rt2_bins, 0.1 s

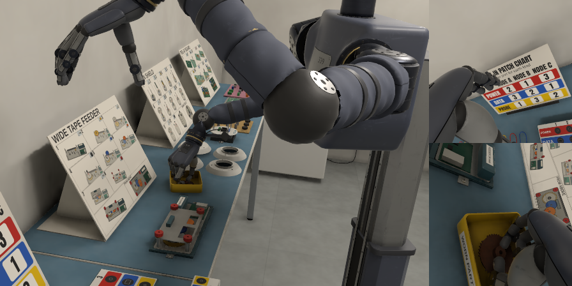R 371 -402 3, 0 0 -100, 66 75 0, 5, tips 17 33 106, 18 61 108, 6 45 63, -10 42 57, -22 42 51. L 560 254 503, 0 0 -100, -100 0 0, 96, tips 15 12 123, 21 -106 124, 4 -106 125, -13 -107 122, -28 -104 102. Base. Camera 475 1068 699, -12 -93 -35, -99 10 7

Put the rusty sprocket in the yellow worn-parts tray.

0 128 128 129 128 128 128 237 128 126 128 128 129 128 128 128 128 128 128 128 128 128 128 128 128 128 128 128 128 0 128 128 128 128 128 128 128 128 128 128 128 128 128 128 128 128 128 128
